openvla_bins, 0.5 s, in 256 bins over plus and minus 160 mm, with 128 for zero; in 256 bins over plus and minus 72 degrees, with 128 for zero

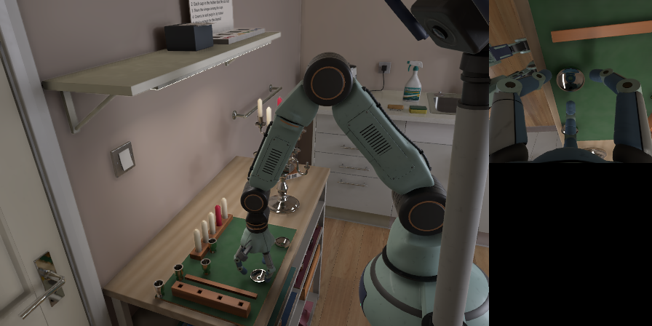R 42 311 1035, 5 90 43, -53 -34 78, 67, tips 0 -42 147, 36 21 147, -36 21 147. Base. Camera 775, -4 -90 -43

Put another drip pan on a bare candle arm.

128 144 136 128 128 128 88 128 136 128 121 124 128 135 124 128 128 128 128
